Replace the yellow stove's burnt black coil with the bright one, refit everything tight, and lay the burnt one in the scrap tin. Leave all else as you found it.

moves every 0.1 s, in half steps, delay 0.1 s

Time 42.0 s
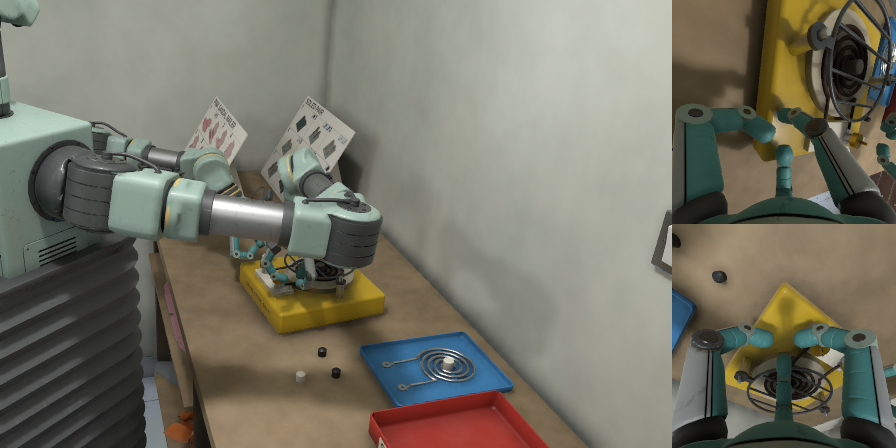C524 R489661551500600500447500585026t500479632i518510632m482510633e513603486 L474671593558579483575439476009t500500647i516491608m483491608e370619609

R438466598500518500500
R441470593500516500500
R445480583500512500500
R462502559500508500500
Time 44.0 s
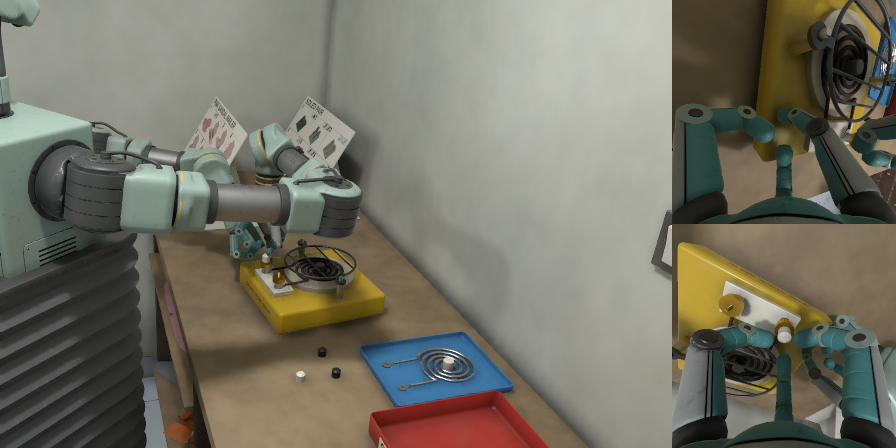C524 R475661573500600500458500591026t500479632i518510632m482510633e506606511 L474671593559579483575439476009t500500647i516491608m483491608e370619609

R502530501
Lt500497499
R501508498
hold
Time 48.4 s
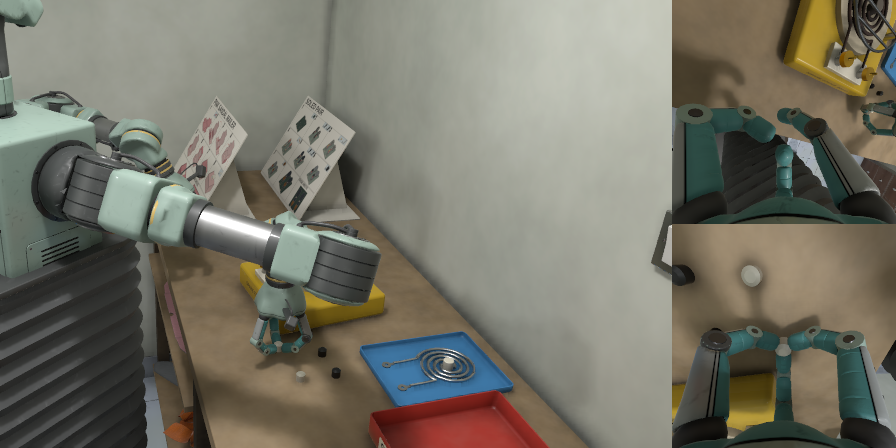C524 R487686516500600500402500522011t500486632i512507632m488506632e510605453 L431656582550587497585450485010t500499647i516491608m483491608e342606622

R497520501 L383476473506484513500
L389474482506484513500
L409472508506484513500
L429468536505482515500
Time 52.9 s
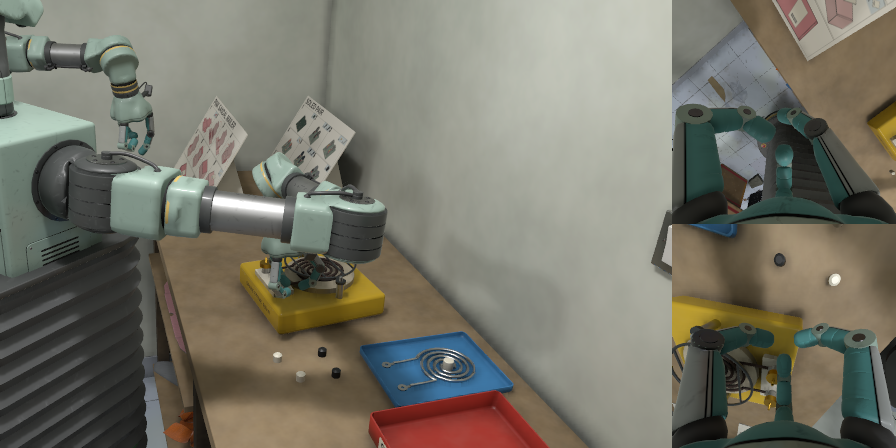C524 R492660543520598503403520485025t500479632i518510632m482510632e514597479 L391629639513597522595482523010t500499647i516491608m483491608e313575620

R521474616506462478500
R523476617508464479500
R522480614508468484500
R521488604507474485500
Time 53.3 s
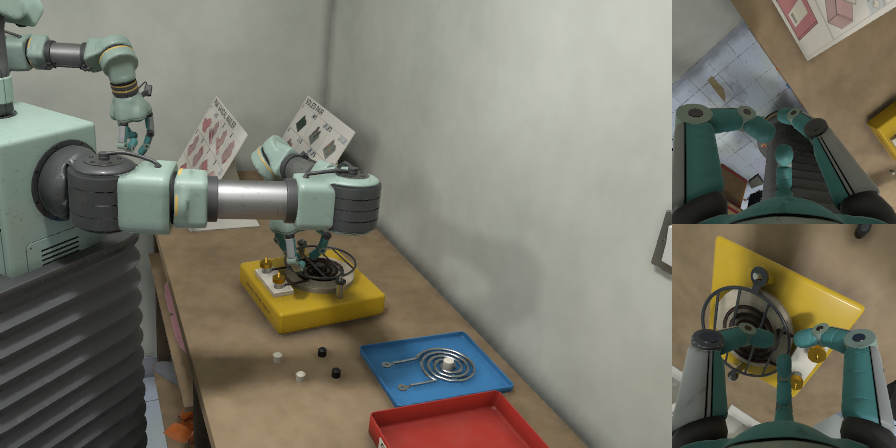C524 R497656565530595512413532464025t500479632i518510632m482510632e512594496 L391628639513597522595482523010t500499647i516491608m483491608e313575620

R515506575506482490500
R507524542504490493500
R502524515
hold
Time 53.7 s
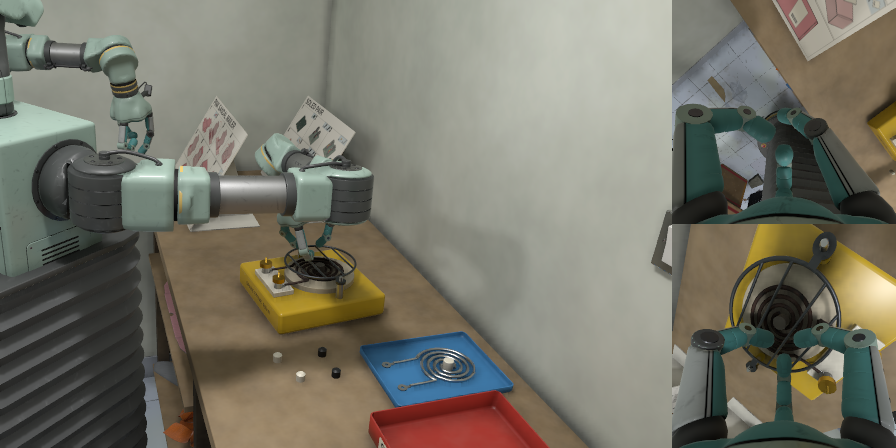C524 R499659576533593517418537457025t500479632i518510632m482510632e510596503 L391629639513597522595482523010t500499647i516491608m483491608e313575620

hold
hold
hold
R498514496t500502500i499500500m501499500
R497532493t500504499i496498498m504497498 L499498497
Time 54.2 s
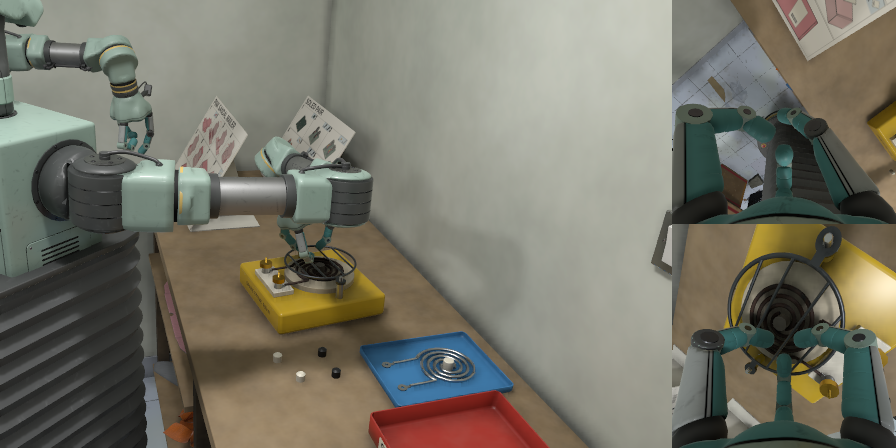C524 R499660576533593517418538458025t500480632i518510632m482510632e510597503 L391628639513597522595482523010t500499647i516491608m483491608e313575620

R497538493t500502500i499499500m501499500
R499530495t500504498i495497497m505497497
R499516497t500500501i499500500m501500500
Rt500503499i496498498m505498498
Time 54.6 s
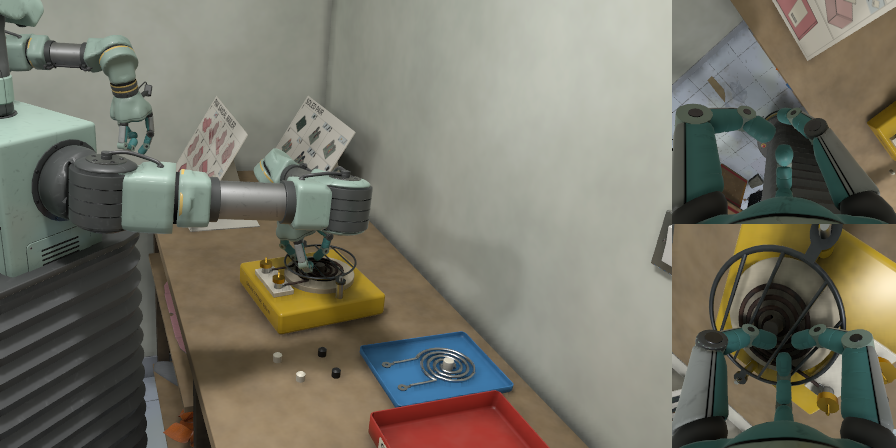C524 R499667576533593517418538458017t500483631i514508630m486508630e510601503 L391629639513597522595482523010t500499647i516491608m483491608e313575620

Rt500505497i493496496m507496496
Rt500499501i502501503m498501502
Ri503502503
Rt500499503i502501504m498501504
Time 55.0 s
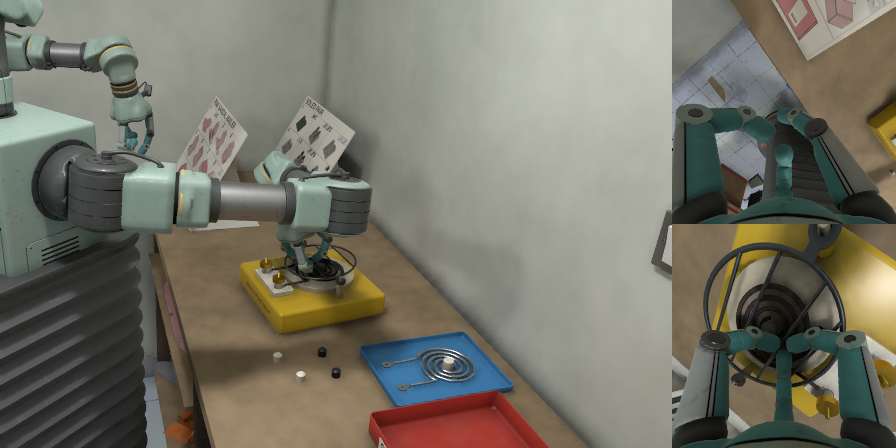C524 R499667576533593517418538458014t500484631i513507631m487507631e510601503 L391629639513597522595482523010t500499647i516491608m483491608e313575620

Rt500504501i497499501m502499502
hold
Rt500505500i496498500m504498500
Rt500505500i496498500m505498500
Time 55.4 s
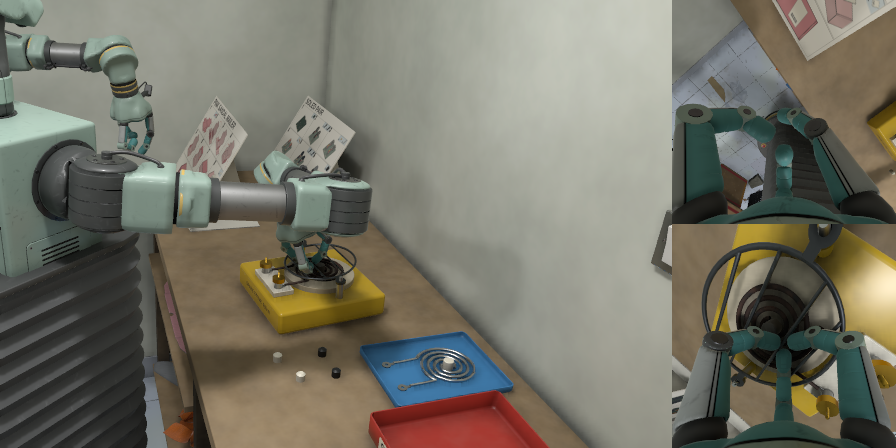C524 R499667575533593517418538458010t500487633i511506632m488506633e510601503 L391629639513597522595482523010t500499647i516491608m483491608e313575620

Ri496498500m505498500
Rt500499500i496498500m505497500
Rt500499500i496497500m505497500
Rt500501499i498498499m502498499
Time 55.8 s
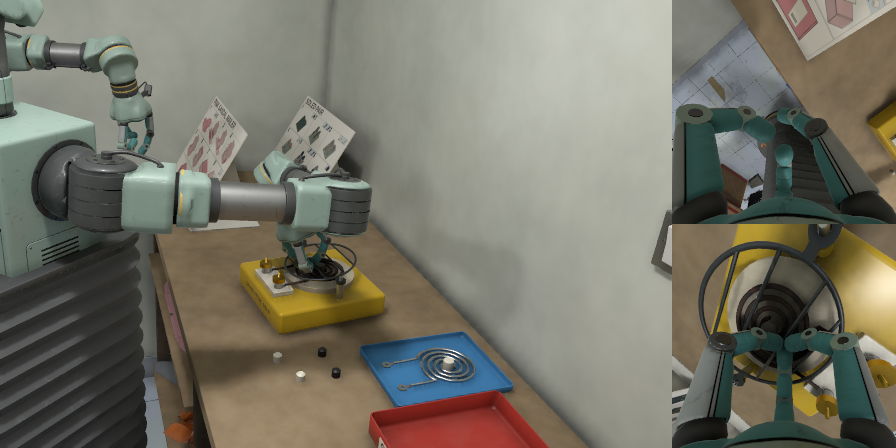C524 R499667575533593517418538458002t500489633i507505633m493504634e510601503 L391628639513597522595482523010t500499647i516491608m483491608e313575620

Rt500505498i497498497m504497497
Rt500505497i496498495m504497495
R500496500i495497496
R498492499t500505498
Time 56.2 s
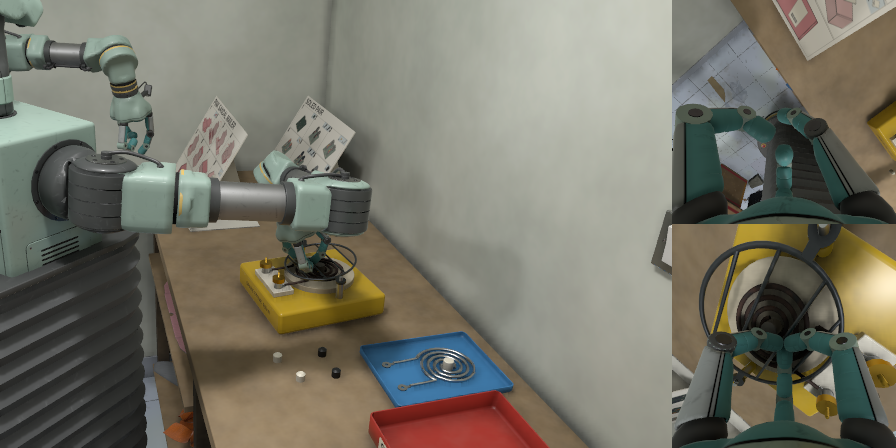C524 R499667576533593517418538458002t500490632i507505633m494505633e510601503 L391629639513597522595482523010t500499647i516491608m483491608e313575620

R498488499
R498486499
R499482497
R499478497
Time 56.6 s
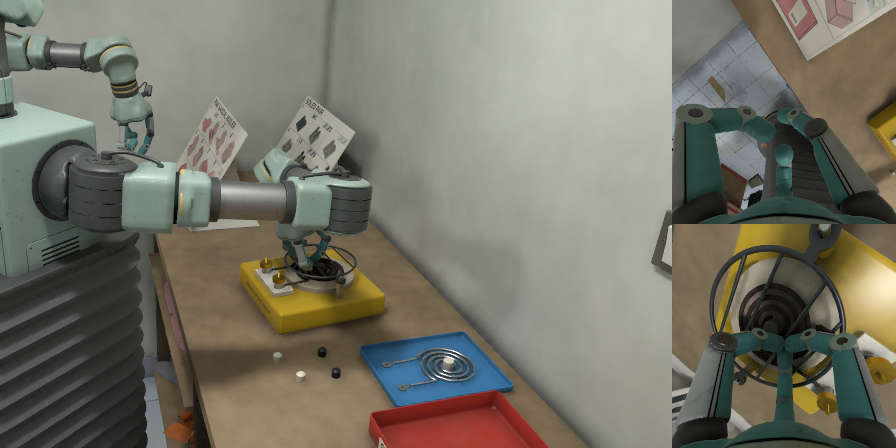C524 R499665576533593517418537458002t500491633i507506633m493505633e510600503 L391629639513597522595482523010t500499647i516491608m483491608e313575620

R498474499
R498470499
R498476499
hold
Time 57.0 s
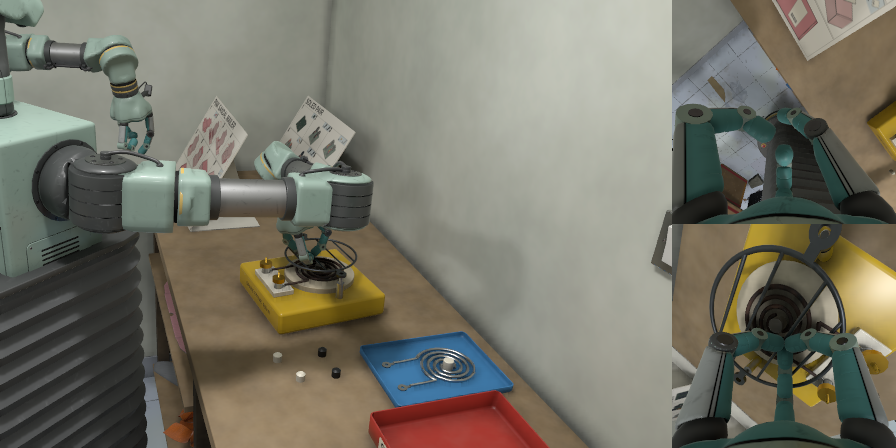C524 R499661576533593517418538458002t500491633i507506633m493505633e510597502 L391628639513597522595482523010t500499647i516491608m483491608e313575620

R497494498
hold
hold
R488482512500494500500
R473468528500490500500
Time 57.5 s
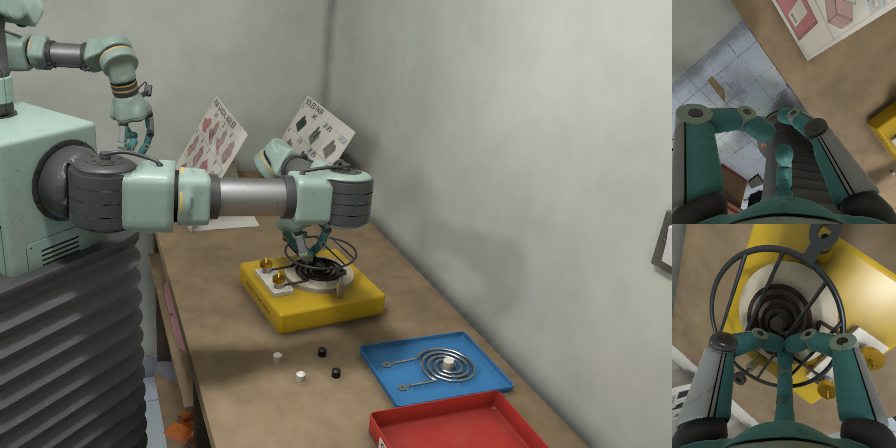C524 R499660576533593517418537458002t500491633i507506633m493505633e510597502 L391629639513597522595482523010t500499647i516491608m483491608e313575620

R451462554500482500500
R433468572500476500500
R423476584500468500500
R421478588500464500500
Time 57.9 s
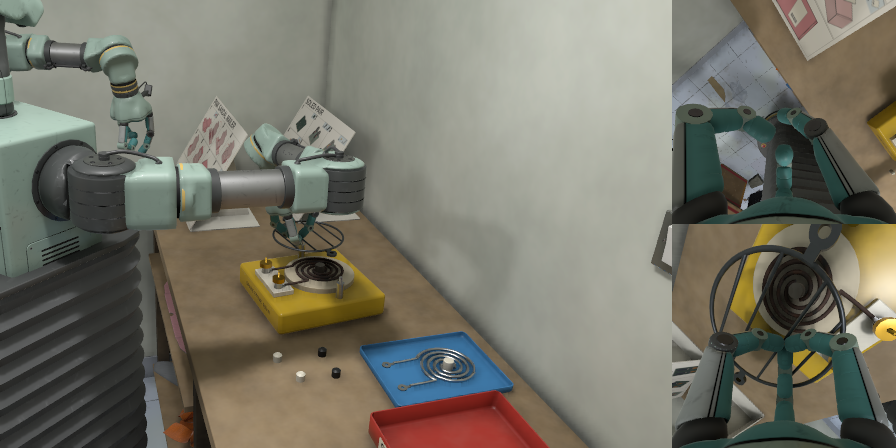C524 R488654588530593521425537446002t500491633i507506633m493505633e506594515 L391629639513597522595482523010t500499647i516491608m483491608e313575620

R421484588500460500500
R422490586500460500500
R424508583501458498500
R427530577501458498500
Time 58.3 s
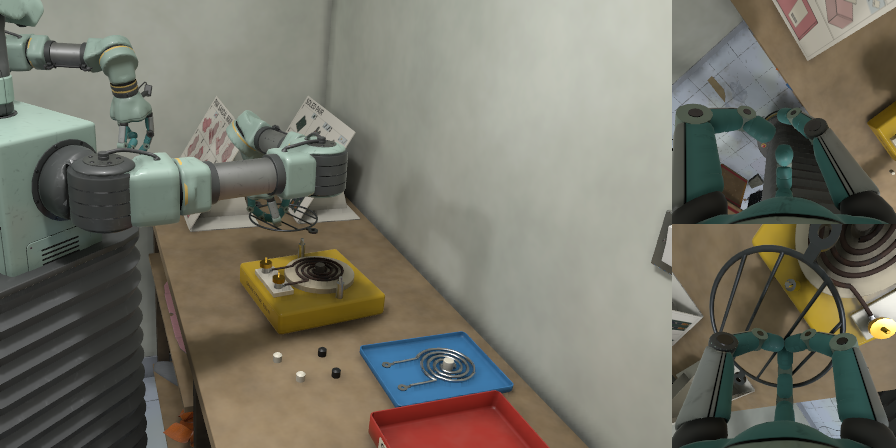C524 R474653605524593528441537428002t500491633i507506633m493505633e498594529 L391629639513597522595482523010t500499647i516491608m483491608e313575620

R438558568502460501500
R451580554502462501500
R467598536502464501500
R479608523500468500500
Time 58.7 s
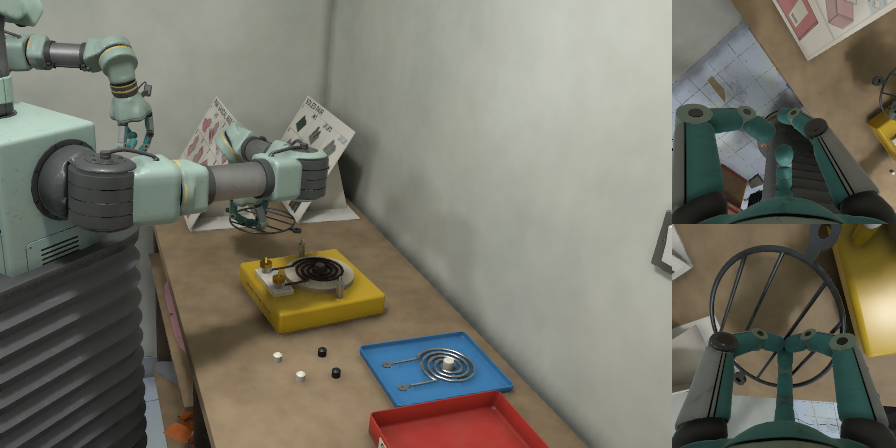C524 R464667617516593533461536416002t500491633i507506633m493505633e491603537 L391629639513597522595482523010t500499647i516491608m483491608e313575620

R489604510500476500500
R496592502501482498500
R499566497503490499500
R499542497500496500500
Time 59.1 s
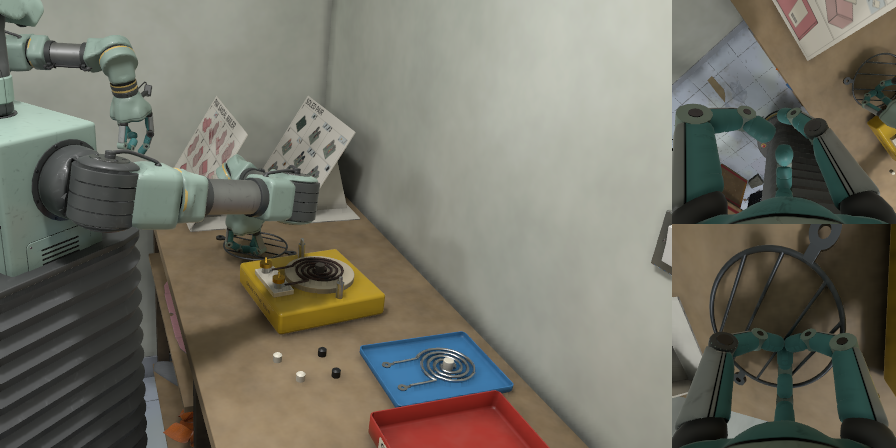C524 R462683619512593534472536411002t500491633i507506633m493505633e488613538 L391629639513597522595482523010t500499647i516491608m483491608e313575620

R501520498488500504500
R500508500473500509500
R502500501465500511500
R500498500464500513500
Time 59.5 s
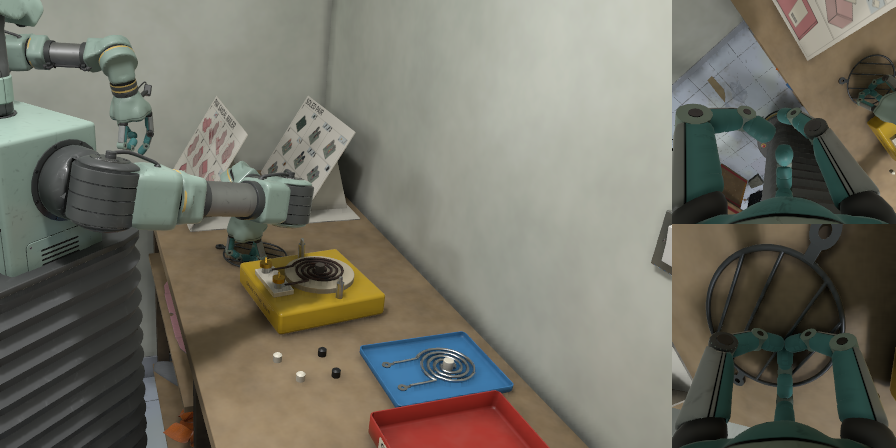C524 R462688619507597522471523407002t500491633i507506633m493505633e484615542 L391628639513597522595481523010t500499647i516491608m483491608e313575620

R498498499476500509500
R499496497
R500496496497500501500t500504497i494495495m506495495
hold
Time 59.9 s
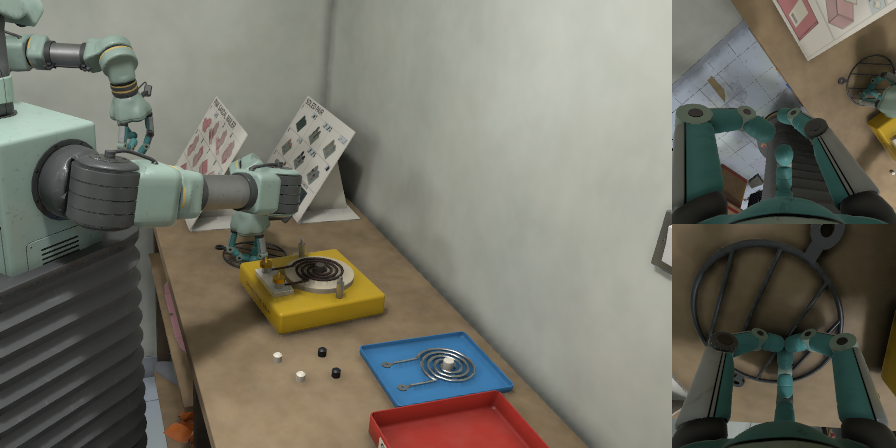C524 R462688619504599511470511405002t500491633i507506633m493505633e480613546 L391629639513597522595482523010t500499647i516491608m483491608e313575620

Rt500506496i493494494m507494494
hold
Rt500501498i498497496m502497496
R499494497t500492499i507503498m493503498
Rt500485501i513506499m486507499
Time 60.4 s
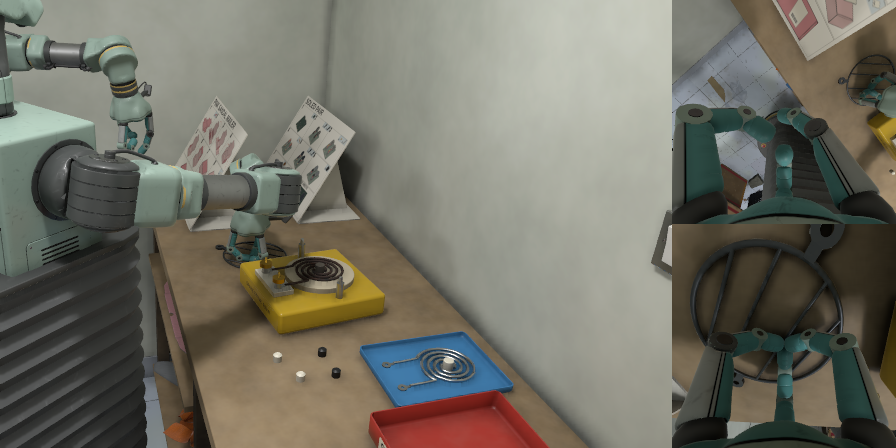C524 R462688618503599511470511405003t500490632i508505632m493505632e480613546 L391629639513597522595482523010t500499647i516491608m483491608e313575620

R499492497t500484503i515507501m485508501
R500492496t500491500i510505501m490505501
R500486496500504500500
R503464490500518500500t500500499i501501500
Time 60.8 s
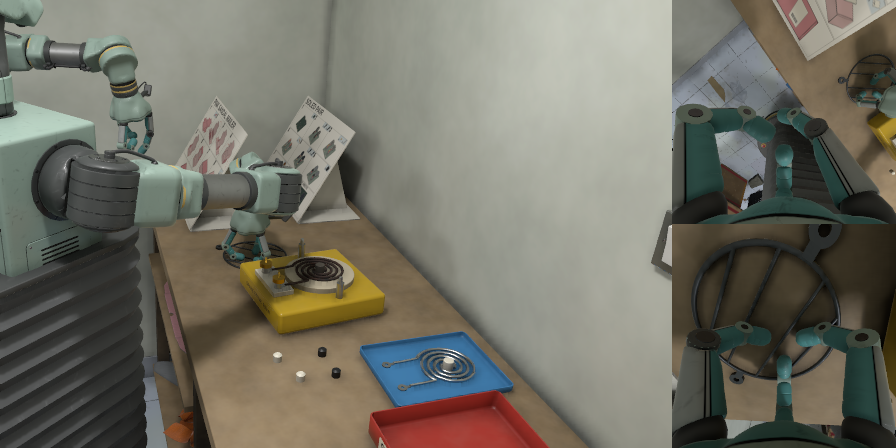C524 R462687618504599511470511405032t500475633i521512632m479512632e480612546 L391629639513597522595481523010t500499647i516491608m483491608e313575620

R507438481499536502500
R515420455497566501500
R525418428496590502500
R531428407495610504500
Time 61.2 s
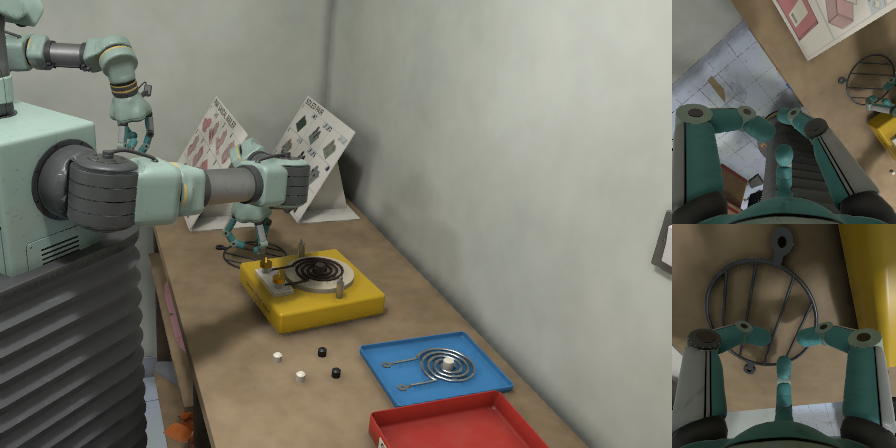C524 R464675612506600508438510422033t500475633i521512632m479512632e486605542 L391629639513597522595481523010t500499647i516491608m483491608e313575620

R537444396497620505500
R537458394496626507500
R536466395499628506500
R534468397499628506500
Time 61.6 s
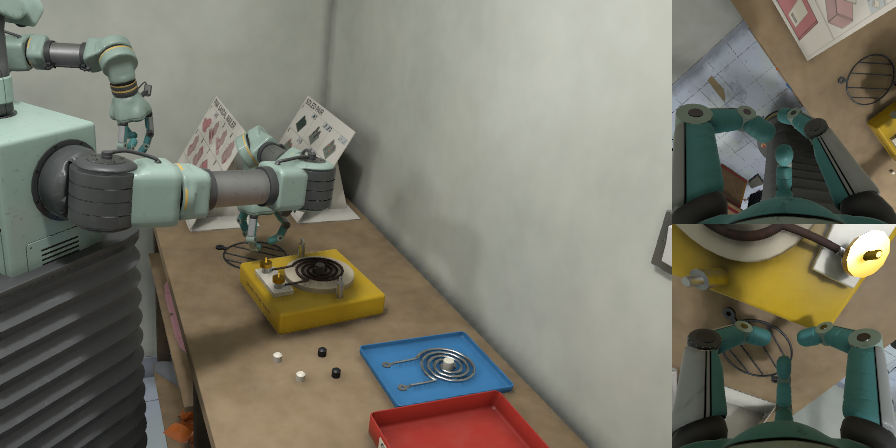C524 R471666593506600502401506488033t500475633i521512632m479512632e498603528 L391629639513597522595481523010t500499647i516491608m483491608e313575620

R534468397499626506500
R538466392500624507500
R538466387503622507500
R539468386502612504500
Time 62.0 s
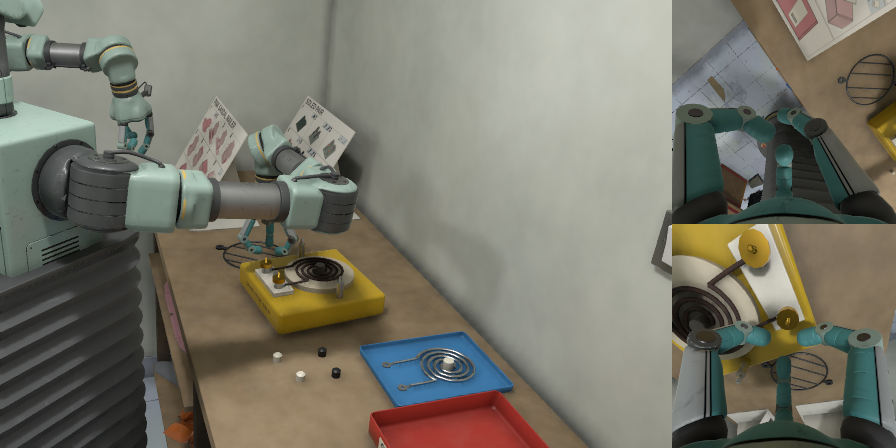C524 R478660573502600499422502562033t500475633i521512632m479512632e507606510 L391629639513597522595482523010t500499647i516491608m483491608e313575620

R535476392502596504500
R525498420501566503500
R515520453499538502500
R507522481500516500500
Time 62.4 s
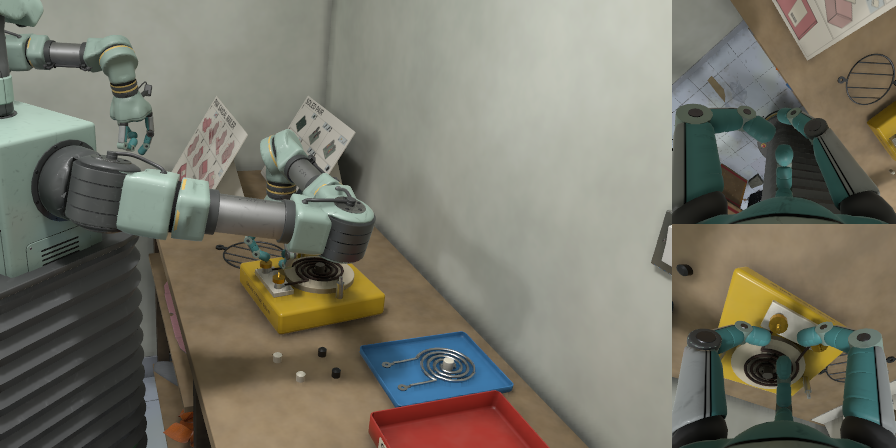C524 R483659558500600500459500591033t500475633i521512632m479512632e511609494 L391628639513597522595482523010t500499647i516491608m483491608e313575620

R501510494500506500500
R498500499
hold
hold
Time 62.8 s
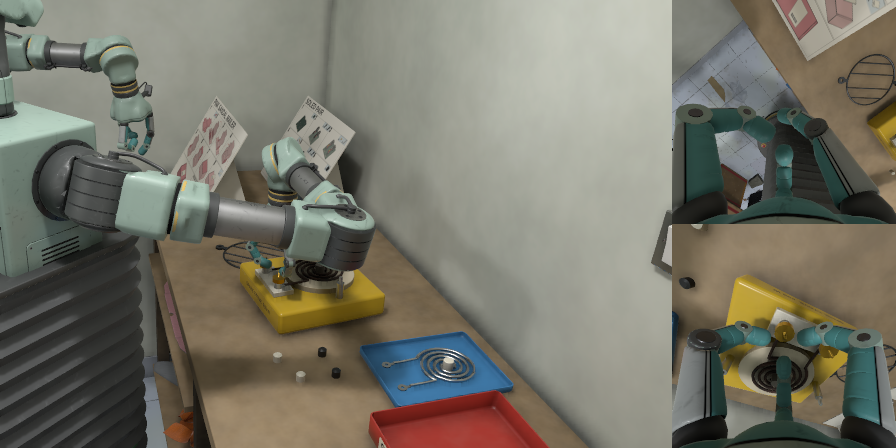C524 R483661557500600500462500592033t500475633i521512632m479512632e511610493 L391629639513597522595482523010t500499647i516491608m483491608e313575620

R498514499500532500500
R499530502500562500500
R497540501500576500500
R497534501500568500500
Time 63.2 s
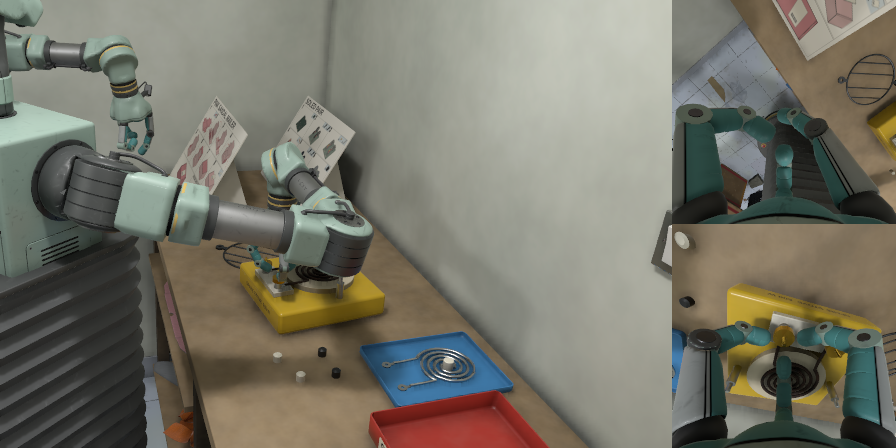C524 R483665557500600500491500600033t500475633i521512632m479512632e510615493 L391628639513597522595482523010t500499647i516491608m483491608e313575620

R498522499500542500500
hold
hold
hold
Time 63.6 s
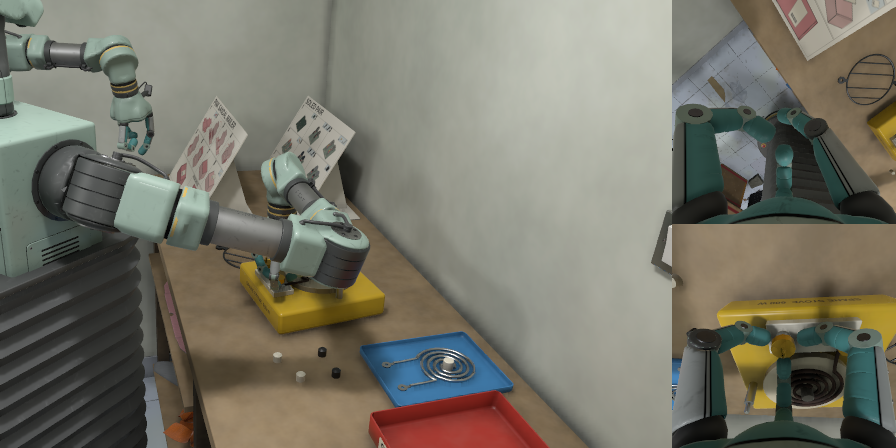C524 R483668558500600500509500600033t500475633i521512632m479512632e509618493 L391628639513597522595482523010t500499647i516491608m483491608e313575620

R498496499500496500500t500506500i496498500m504498500
R498496499500490500500
R498498499500478500500i496498500m504498500
R498498499500462500500t500499500i496497500m504498500
R498498499501428498500i496497500m500500501
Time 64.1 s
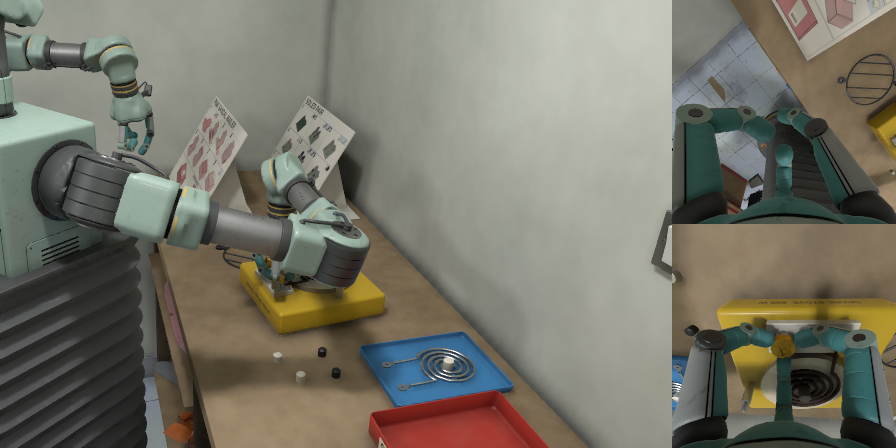C524 R483668557500600500500500600024t500480633i517510632m482510632e509617493 L391628639513597522595482523010t500499647i516491608m483491608e313575620

R498496499501394498500i496497500
R499498497500372500500t500503498i497498498m504498498
R499498497500366500500t500509495i492494493m510494493
R501498498500364500500t500513492i487491488m516491488
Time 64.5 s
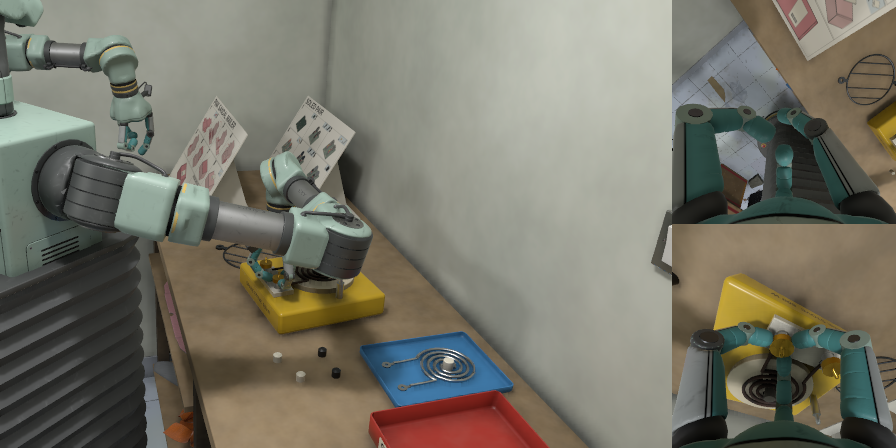C524 R483668558500600500448500585024t500478633i515509633m483510633e510613493 L391629639513597522595482523010t500499647i516491608m483491608e313575620

R499496497500364500500t500513492i485489487m517491487
R499494497500364500500m516492489
R498494499500364500500m515492489
R500494500500364500500
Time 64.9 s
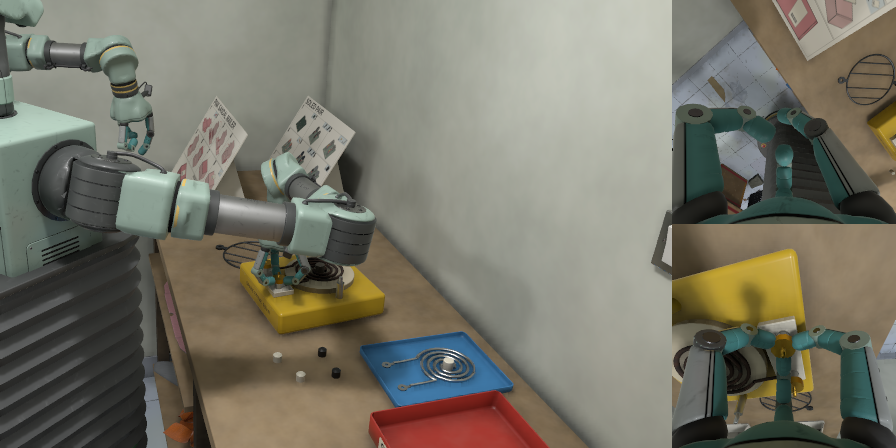C524 R483669557500600500400500505020t500481631i514510631m485508631e511606493 L391629639513597522595482523010t500499647i516491608m483491608e313575620

R500494500500364500500
R500494500500364500500
R500494500502364501500
R500494500502364501500
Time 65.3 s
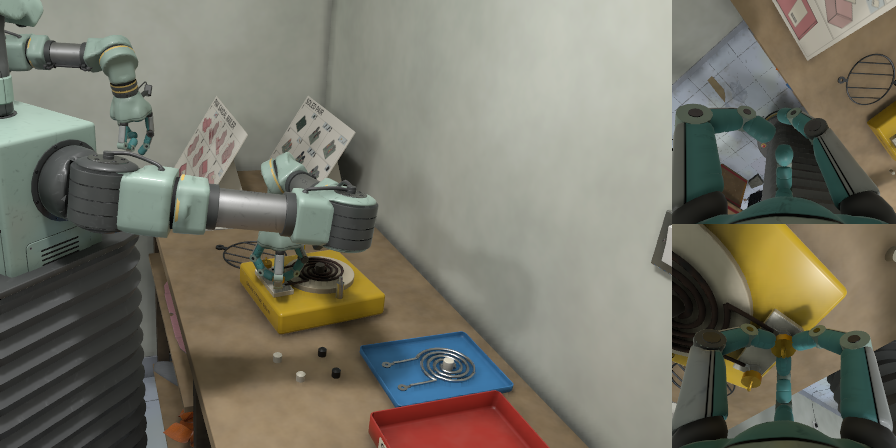C524 R483669557500600499431500427020t500481631i514510632m485508631e512601494 L391628639513597522595482523010t500499647i516491608m483491608e313575620

R499494502502364501500
R499494502501364498500e500466512
R499494502501364498500t500511494i486488488
R499494502500364500500
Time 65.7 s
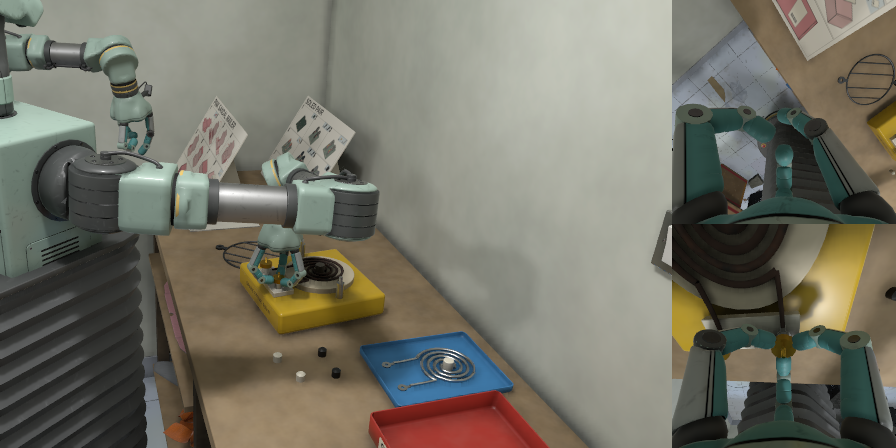C524 R483669557500600500511500401019t500481631i514510631m485508631e512596494 L391628639513597522595482523010t500499647i516491608m483491608e313575620

R498494503500364500500
R498494503500364500500
R496494502500364500500
R496494502500364500500
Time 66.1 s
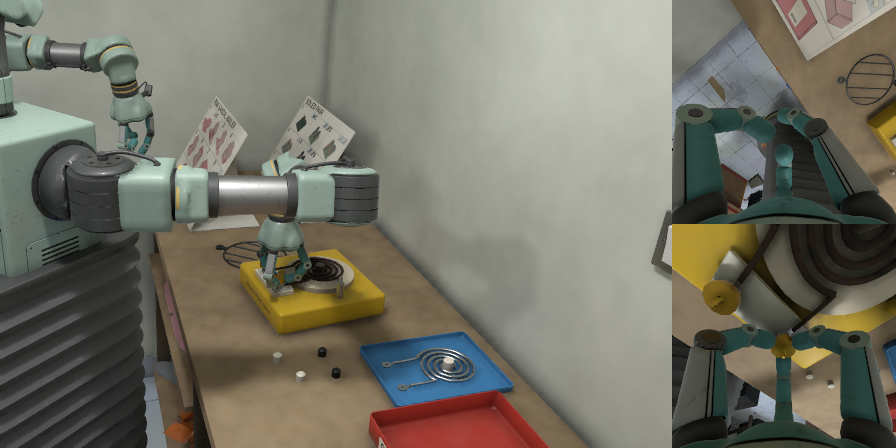C524 R483669557500600500576500435019t500481632i514510631m485508631e512592495 L391628639513597522595482523010t500499647i516491608m483491608e313575620

R496494502500364500500
R496494502500364500500
R496494502500364500500t500511493i486487487m515492490
R495494501500364500500
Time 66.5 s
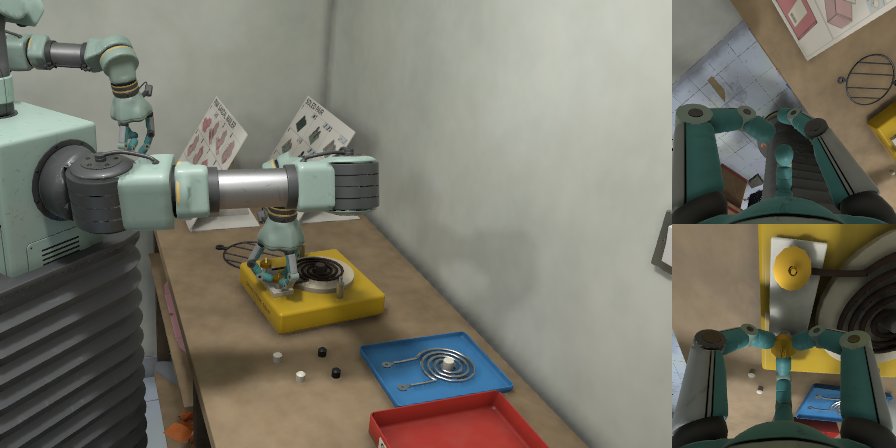C524 R483669557500600500597500525020t500481632i514509631m485508631e511587497 L391629639513597522595482523010t500499647i516491608m483491608e313575620

R496494500500364500500
R496494500500364500500
R496494500500372500500
R496494500500412500500
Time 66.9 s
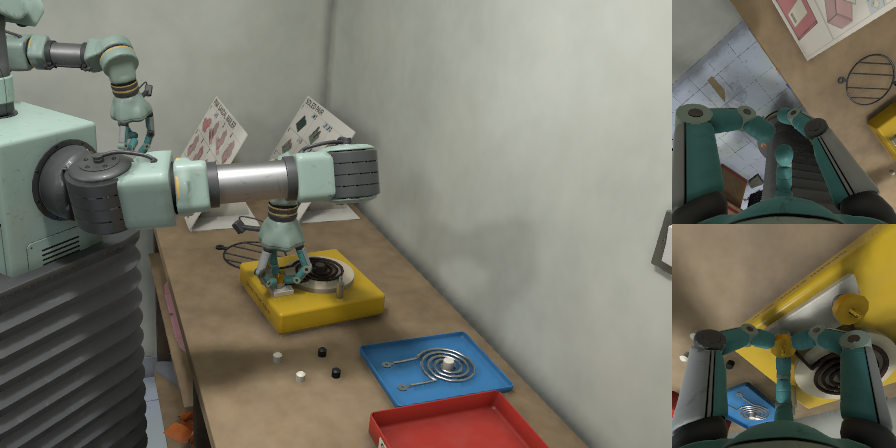C524 R483669558500600500544500590019t500481632i515509631m485508632e511583498 L391629639513597522595482523010t500499647i516491608m483491608e313575620

R496494500500456500500
hold
hold
hold
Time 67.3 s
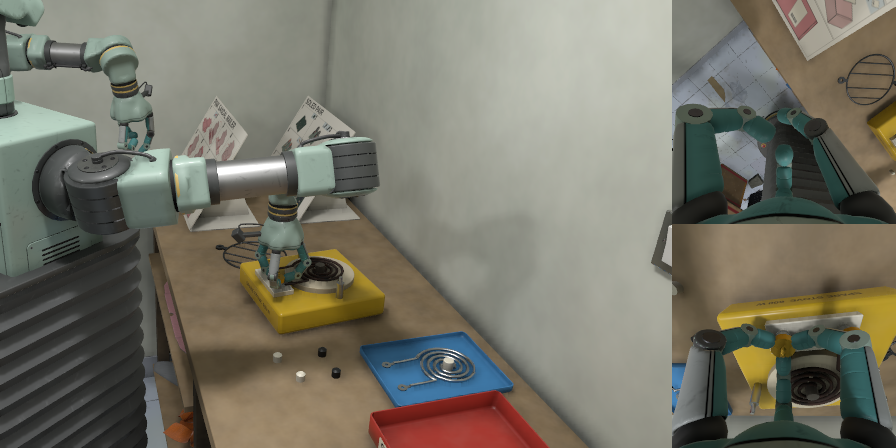C524 R483669558500600500516500599020t500481632i514509631m485508632e511582498 L391628639513597522595482523010t500499647i516491608m483491608e313575620

R497494498500506500500t500506497i493493494m508496495
R497494498500516500500t500501500i499500500m501500500
R497496498500556500500t500499500i501501500m499501500
R497496498501598498500t500497500i502501500m498501500
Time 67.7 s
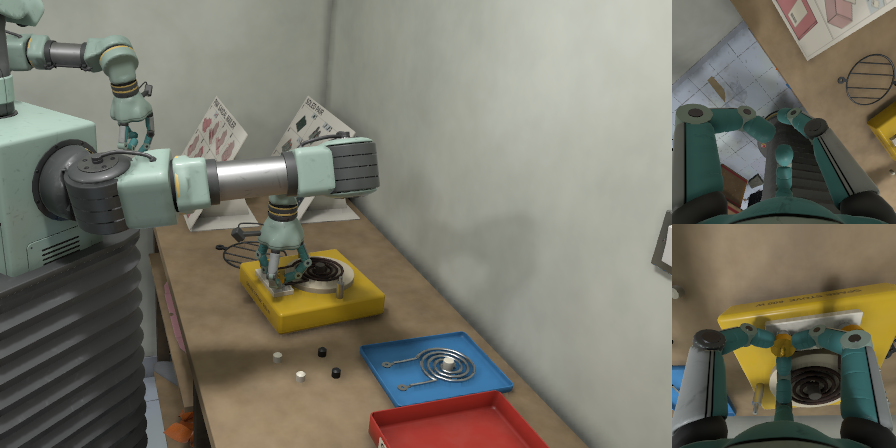C524 R483668558500600500528500596023t500480633i516510632m484509633e511583498 L391628639513597522595482523010t500499647i516491608m483491608e313575620

R497496498501628498500t500496499i503501499m497501499e502516501
R498496499500638500500
R499498497500640500500t500499499
R499500497500640500500m499500500
